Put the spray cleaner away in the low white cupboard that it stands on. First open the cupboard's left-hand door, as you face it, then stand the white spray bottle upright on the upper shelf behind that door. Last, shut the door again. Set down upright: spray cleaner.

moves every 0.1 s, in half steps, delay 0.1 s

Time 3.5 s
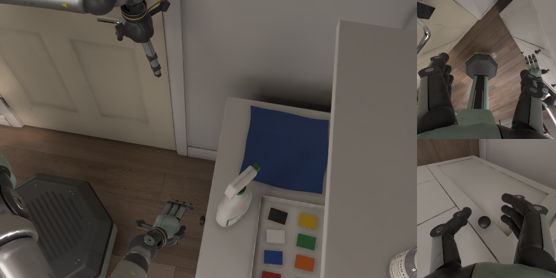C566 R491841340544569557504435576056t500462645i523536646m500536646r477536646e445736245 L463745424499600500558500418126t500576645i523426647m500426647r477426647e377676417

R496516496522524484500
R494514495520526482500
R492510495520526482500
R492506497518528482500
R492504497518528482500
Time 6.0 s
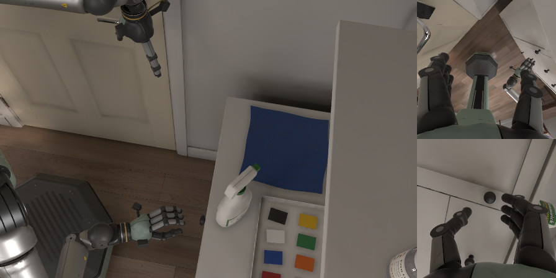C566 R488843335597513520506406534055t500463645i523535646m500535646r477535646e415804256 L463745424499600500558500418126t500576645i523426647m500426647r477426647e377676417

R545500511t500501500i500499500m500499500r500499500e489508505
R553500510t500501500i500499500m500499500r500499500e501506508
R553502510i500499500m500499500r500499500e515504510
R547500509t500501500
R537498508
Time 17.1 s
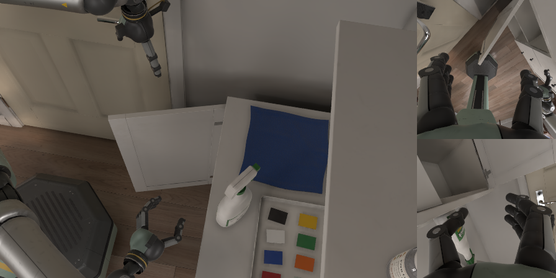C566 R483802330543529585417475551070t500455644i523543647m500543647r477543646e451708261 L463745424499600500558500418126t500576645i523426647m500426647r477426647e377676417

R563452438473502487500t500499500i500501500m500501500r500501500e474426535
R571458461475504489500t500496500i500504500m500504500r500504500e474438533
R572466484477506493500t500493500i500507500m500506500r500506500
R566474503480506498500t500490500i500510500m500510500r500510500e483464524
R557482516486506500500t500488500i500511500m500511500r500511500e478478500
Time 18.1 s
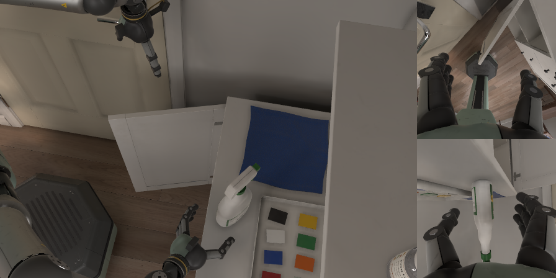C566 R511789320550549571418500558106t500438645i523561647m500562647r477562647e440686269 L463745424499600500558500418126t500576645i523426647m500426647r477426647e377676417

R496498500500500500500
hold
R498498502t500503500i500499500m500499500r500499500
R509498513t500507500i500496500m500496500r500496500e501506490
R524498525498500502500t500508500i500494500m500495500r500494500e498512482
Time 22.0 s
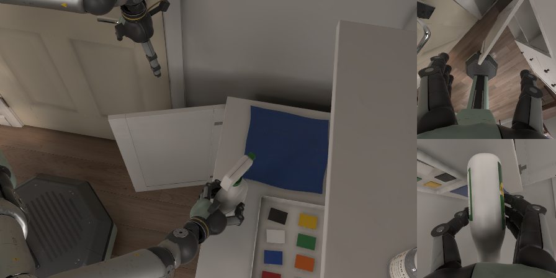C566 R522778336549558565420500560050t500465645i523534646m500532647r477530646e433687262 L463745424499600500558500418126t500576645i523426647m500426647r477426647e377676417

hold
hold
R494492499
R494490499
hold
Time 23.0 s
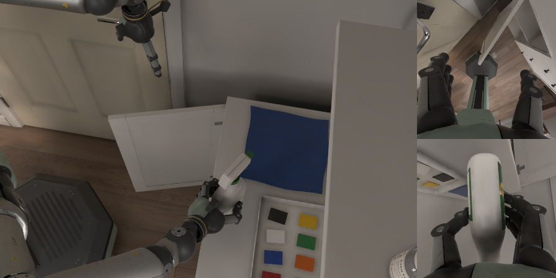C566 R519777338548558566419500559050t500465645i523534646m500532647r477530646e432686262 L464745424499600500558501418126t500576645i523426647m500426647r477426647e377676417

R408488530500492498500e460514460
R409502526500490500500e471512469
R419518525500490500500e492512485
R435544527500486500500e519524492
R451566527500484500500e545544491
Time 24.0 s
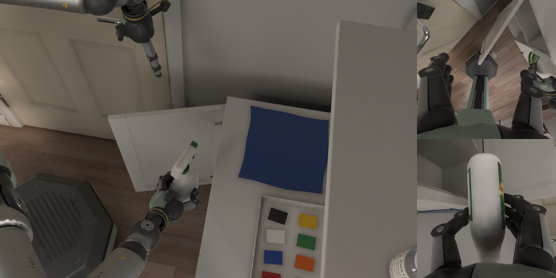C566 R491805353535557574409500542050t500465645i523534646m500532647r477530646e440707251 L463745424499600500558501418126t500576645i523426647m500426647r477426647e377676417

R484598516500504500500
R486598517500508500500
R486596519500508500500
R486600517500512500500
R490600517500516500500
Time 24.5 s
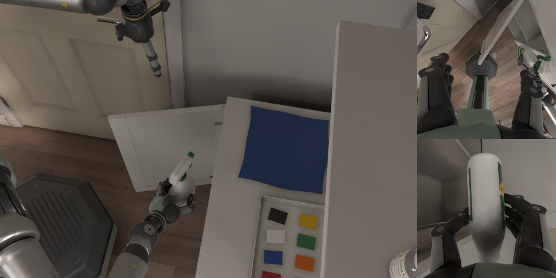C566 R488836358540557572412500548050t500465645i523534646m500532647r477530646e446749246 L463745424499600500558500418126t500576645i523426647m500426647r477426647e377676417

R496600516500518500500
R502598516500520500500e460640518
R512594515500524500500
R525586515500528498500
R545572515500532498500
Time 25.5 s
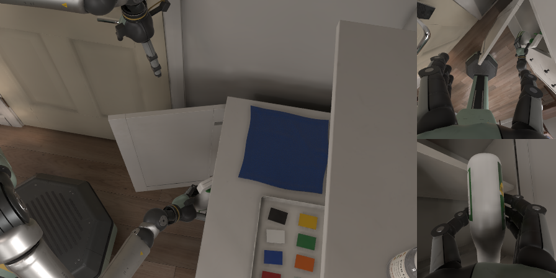C566 R513874364569558544446500584050t500465645i523534646m500532647r477530646e433802264 L463745424499600500558501418126t500576645i523426647m500426647r477426647e377676417

R598490506500528498500
R594492506500526500500
R578500506500520500500
R560508504500514498500
R536512502498508498500
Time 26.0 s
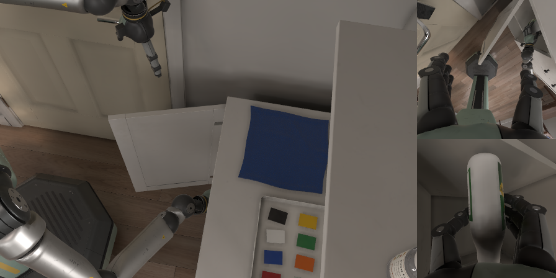C566 R538876366577558528467499594050t500465645i523534646m500532647r477530646e439810282 L463745424499600500558500418126t500576645i523426647m500426647r477426647e377676417

R518512500
R508510501500502500500
R502512500
R502510500
R498510500500500498500
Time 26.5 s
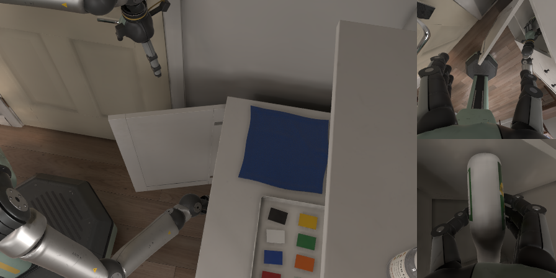C566 R543881366578558525470500595050t500465645i523534646m500532647r477530646e440812290 L463745424499600500558500418126t500576645i523426647m500426647r477426647e377676417

R498502500
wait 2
R496502500t500528491i500483496m500483496r500485496
Rt500510498i500494499m500494499r500495499
Rt500499500i500501500m500501500r500501500
hold
Ri500501500m500501500r500501500
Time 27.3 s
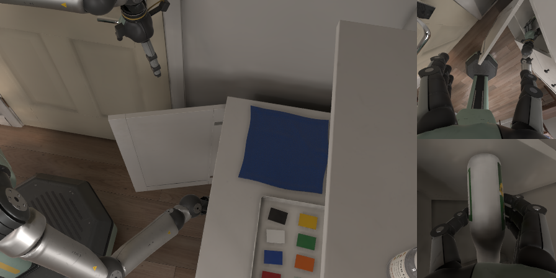C566 R543882366578557525470500595053t500463645i523535647m500533647r477532647e440812292 L463745424499600500558500418126t500576645i523426647m500426647r477426647e377676417

Rt500500499i500501500m500501500r500501500
Rt500498500i500503500m500503500r500503500
Rt500494500i500507500m500508500r500509500
Rt500489500i500510500m500511500r500512500
Ri500509500m500510500r500512500
Rt500494500i500505500
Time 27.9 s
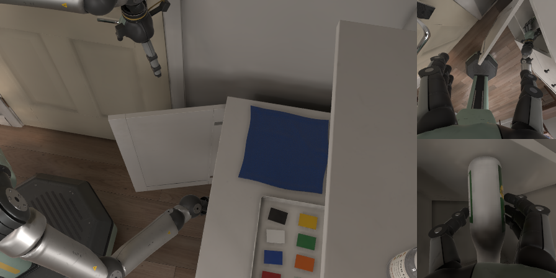C566 R543883366578557525470500595065t500458645i523541647m500540647r477539647e440812292 L463745424499600500558500418126t500576645i523426647m500426647r477426647e377676417

R500496500
R498496500
R486494497t500496500i500504500m500504500r500504500
R471492493500498500500t500495500i500506500m500505500r500505500
R447488488498496500500i500505500
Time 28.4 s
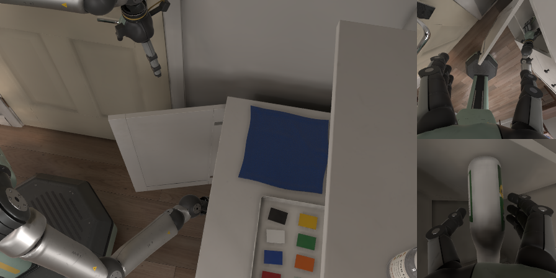C566 R542883366578557525470500595077t500452645i523546647m500547647r477547647e439812291 L463745424499600500558500418126t500576645i523426647m500426647r477426647e377676417

R427484486498494500500
R411480486496490498500
R403476490492488495500
R400470499491486493500
R403462508489484493500
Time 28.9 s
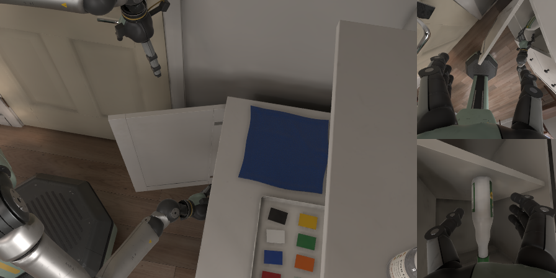C566 R522879362577557528463504593086t500448645i523551647m500551647r477551647e433810276 L463745424499600500558500418126t500576645i523426647m500426647r477426647e377676417

R410450516487482493500
R423440526485482492500
R434428533483484492500
R446418538483486492500
R459412542485488494500
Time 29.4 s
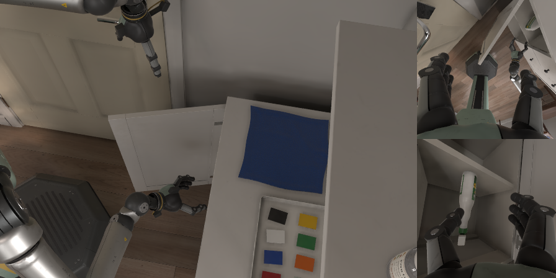C566 R499865368576557533450518584086t500448645i523551647m500551647r477551647e432806268 L463745424499600500558500418126t500576645i523426647m500426647r477426647e377676417

R465410545486488497500
R471406545486490497500
R477408544486492497500
R482422540490492499500
R484434533492494499500
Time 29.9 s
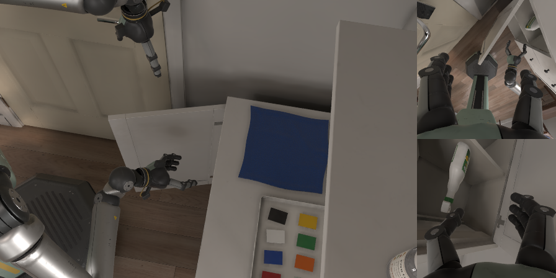C566 R490841379574558533442531575086t500447645i523551647m500551647r477551647e438806276 L463745424499600500558500418126t500576645i523426647m500426647r477426647e377676416

R487438529494496499500i500499500
R487446527496494500500e587442572
R487456523496494500500e592420560
R492458519496496500500e580414543
R492458515496498502500e552432524
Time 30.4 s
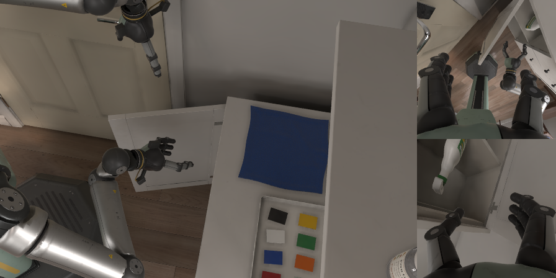C566 R486825387572560535437535570086t500448645i523551647m500551647r477551647e462790293 L463745424499600500558501418126t500576645i523426647m500426647r477426647e377676416

R486452519496496502500e525462511
R473434529498490504500e503496508
R464418536499486506500e492520515
R453414541503480508500e489530531
R443418542509478513500m500499500r500499500e483542542
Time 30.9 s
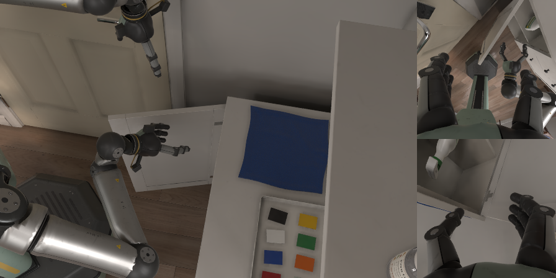C566 R482811393568563538432535564086t500448645i523550647m500551647r477551647e465786295 L463745424499600500558500418126t500576645i523426647m500426647r477426647e377676416

R435432543512478515500e471556549
R429446547514480518500
R424466556514486522500
R426486567510494521500
R435504578504502519500e494504590
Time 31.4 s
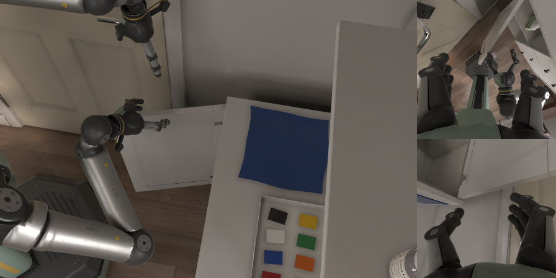C566 R463795408547567557416514553085t500448645i523550647m500550647r477550647e460797314 L463745424499600500558501418126t500576645i523426647m500426647r477426647e377676416

R443518584498510518500t500501500
R453530585492516517500
R461540586490518515500
R471548585492516515500e458512590
R479556582493514513500e443524580
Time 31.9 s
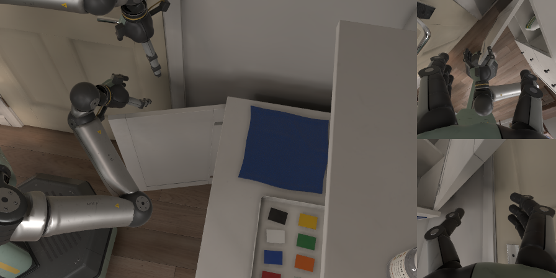C566 R450803431542577548422504562085t500448645i523550647m500550647r477550647e455796340 L463745424499600500558500418126t500576645i523426647m500426647r477426647e377676416

R488562575495508512500e427542563
R495562564497502510500
R503558549499500508500
R507548533500498504500
R507536513498498500500
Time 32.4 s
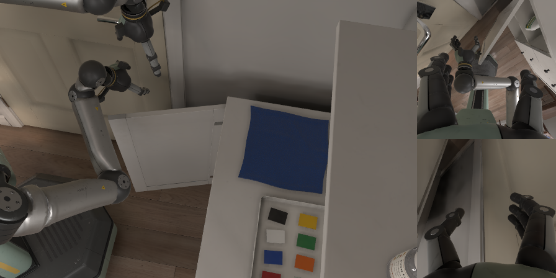C566 R449818448537583543425499567085t500448645i523550647m500550647r477550647e439805352 L463745424499600500558500418126t500576645i523426647m500426647r477426647e377676416

R506526501
R504512496
R500502496500500498500
hold
hold
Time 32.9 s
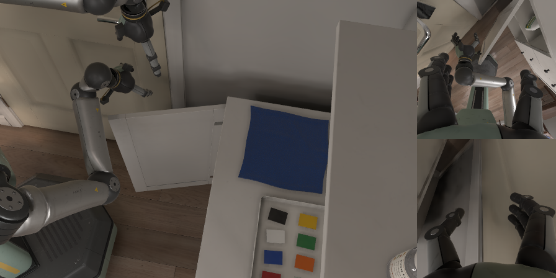C566 R450824450537583542425500566085t500448645i523550647m500550647r477550647e433810352 L463745424499600500558500418126t500576645i523426647m500426647r477426647e377676416

hold
hold
R500500498
R502500498
R500500498
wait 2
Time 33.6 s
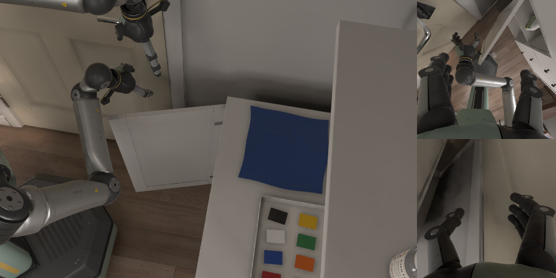C566 R451824449537583542425500566085t500448645i523550647m500550647r477550647e433810351 L463745424499600500558500418126t500576645i523426647m500426647r477426647e377676416

R498498498
R496498483500502500500
R493498467
R495498455500504500500
R493500449500506500500
R496500445500506500500
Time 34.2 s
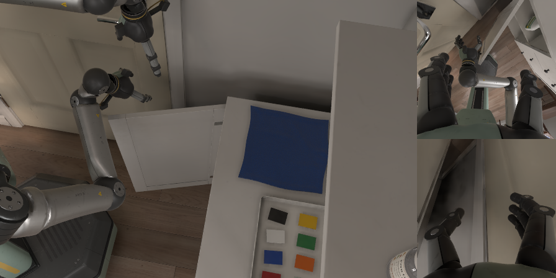C566 R450824442538583541427500568085t500448645i523550647m500550647r477550647e441808344 L463745424499600500558500418126t500576645i523426647m500426647r477426647e377676416

R496500439500506500500
R500500426500508500500
R503502412500510500500
R510500403500512500500
R517500397498512500500
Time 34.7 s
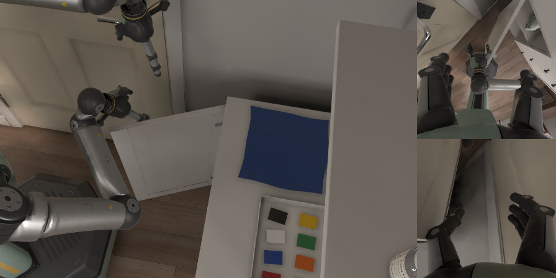C566 R450825425541582539431500572084t500449645i523550647m500550647r477550647e451805331 L463745424499600500558500418126t500576645i523426647m500426647r477426647e377676416

R523502398498512500500
R529504401500514500500e522478406
R538502406500514500500e514478409
R544500408500514500500e504480410
R550502413500514500500e485496412
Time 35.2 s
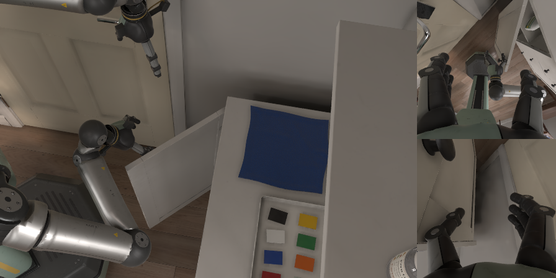C566 R458825398545582534440500580084t500449645i523550647m500550647r477550647e459798305 L463745424499600500558500418126t500576645i523426647m500426647r477426647e377676416

R557502418498514498500e465516416
R565502422498514498500e448530424
R570502425500514498500e436540441
R576502434500514498500e431548464
R583502440500514498500e427556488
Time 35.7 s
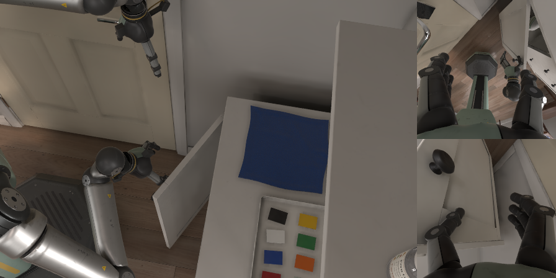C566 R474826375549582529450499587084t500449645i523550647m500550647r477550647e448802283 L463745424499600500558500418126t500576645i523426647m500426647r477426647e377676416

R584502449500512498500e426562514
R579502458498512498500e430560537
R572502467498510498500e441552548
R559500478498508498500e458538552
R546500487500508498500
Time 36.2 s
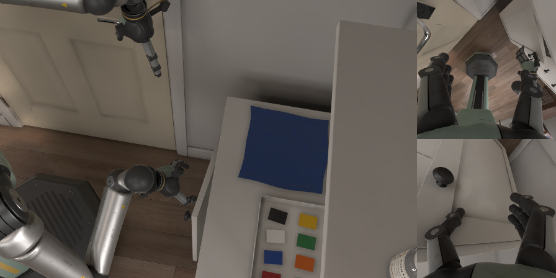C566 R496827361552582523460500591084t500449645i523550647m500550647r477550647e429818288 L463745424499600500558500418126t500576645i523426647m500426647r477426647e377676417

R537498492
R529498495500504498500
R523498496
R516498498
R510496499498502498500t500497500i500502500m500502500r500502500
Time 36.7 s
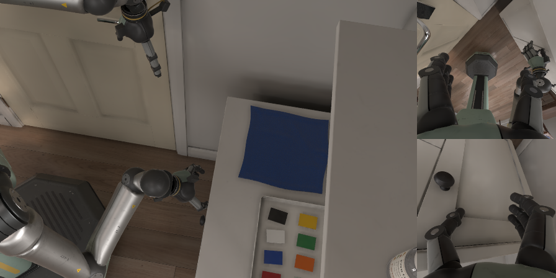C566 R506827358553582521464499593083t500450645i523550647m500550647r477550647e426822297 L463745424499600500558500418126t500576645i523426647m500426647r477426647e377676417

R496492502t500491500i500505500m500505500r500505500
R475486505t500486500i500507500m500508500r500508500
R447482510t500485500i500506500r500506500
R430478513t500494500
R428478510t500499500
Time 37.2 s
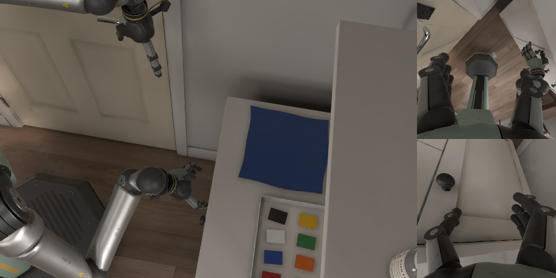C566 R501826359554582520465500594099t500440645i523556647m500557647r477557647e429818289 L464745424499600500558501418126t500576645i523426647m500426647r477426647e377676416

R435480509t500502500
R447484508
R461488506
R477494504500500502500
hold
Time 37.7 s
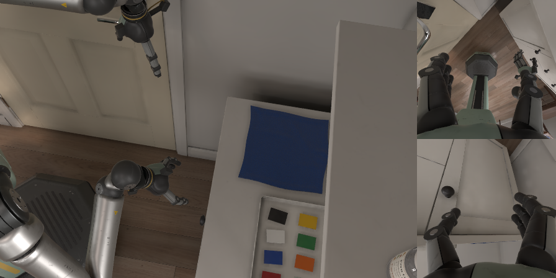C566 R486821361554581520465500594100t500440645i523558647m500558647r477557647e435809277 L463745424499600500558500418126t500576645i523426647m500426647r477426647e377676417

hold
hold
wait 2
R498498502
hold
hold
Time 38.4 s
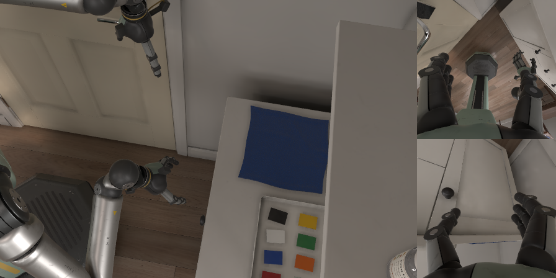C566 R486821361554582520465500594100t500440645i523558647m500558647r477557647e436809277 L463745424499600500558500418126t500576645i523426647m500426647r477426647e377676417

hold
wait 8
R496496502
hold
hold
R498498500
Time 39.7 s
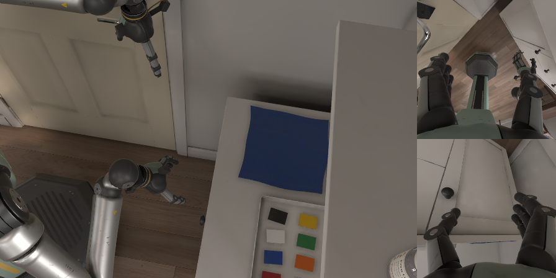C566 R485821362554582520465500594100t500440645i523558647m500558647r477557647e436809277 L463745424499600500558500418126t500576645i523426647m500426647r477426647e377676417

done
